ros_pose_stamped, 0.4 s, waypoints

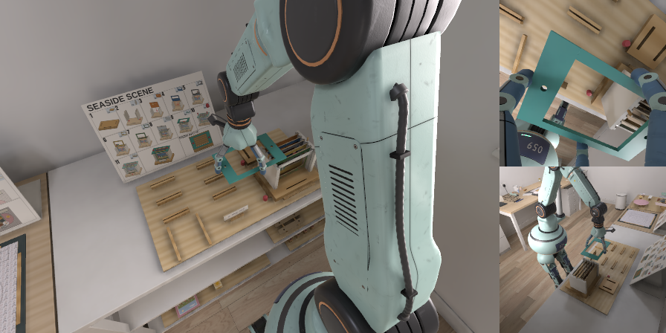R 441 -28 202, 0 1 -100, 0 -100 -1, 134, tips 0 -74 148, 65 37 148, -66 37 148. Base. Head -30 52. Camera 34 173 756, 53 -30 -79, -50 -87 0
pose: {position: {x: 0.4406, y: -0.0279, z: 0.2019}, orientation: {x: -1.000, y: 0.001, z: -0.001, w: 0.004}}
gripper: {position: 0.1342}
thumb: {thumb_x: 0.0000, thumb_y: -0.0741, thumb_z: 0.1479}
index: {index_x: 0.0654, index_y: 0.0371, index_z: 0.1476}
middle: {middle_x: -0.0662, middle_y: 0.0373, middle_z: 0.1478}
base: {forward: 0.0000, left: 0.0000, turn_left: 0.000}
head: {pan: -0.519, tilt: 0.914}

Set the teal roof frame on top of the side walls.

pose: {position: {x: 0.4411, y: -0.1481, z: 0.1982}, orientation: {x: -1.000, y: 0.001, z: -0.001, w: 0.000}}
gripper: {position: 0.1196}
thumb: {thumb_x: 0.0000, thumb_y: -0.0693, thumb_z: 0.1494}
index: {index_x: 0.0539, index_y: 0.0322, index_z: 0.1504}
middle: {middle_x: -0.0546, middle_y: 0.0322, middle_z: 0.1508}
base: {forward: 0.0000, left: -0.0001, turn_left: 0.000}
head: {pan: -0.518, tilt: 0.914}
